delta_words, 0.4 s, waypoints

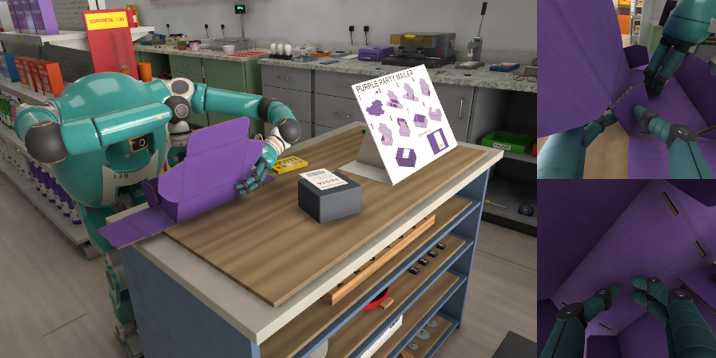R -231 480 986, 5 99 -11, 100 -5 2, 15, tips 0 -17 145, 12 15 146, -12 16 146. L -110 458 1002, -65 43 -63, -70 0 72, 20, tips 0 18 146, 12 -20 147, -12 -18 147. Base. Camera 513, -2 41 91, 100 5 0

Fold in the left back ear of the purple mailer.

R down 8 tipaway 0 open 3t500497501i500500501m500501501 L left 7 down 2 near 10 tipaway 0 close 2t500501500i500500500m500508500 B500500500
